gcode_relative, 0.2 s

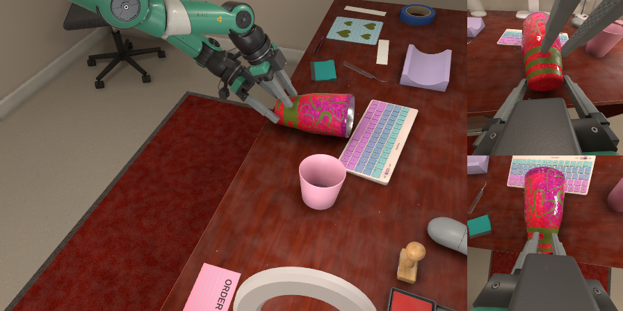R 460 108 99, 47 12 -87, -16 -96 -22, 26. L 435 131 37, 84 -26 -48, -23 -96 14, 76. Base. Camera 538 -650 675, -21 67 -71, 97 23 -7

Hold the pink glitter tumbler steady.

T2 G91 G1 X0.0 Y0.0 Z0.0 A0.0 B0.0 C0.0 S65.8
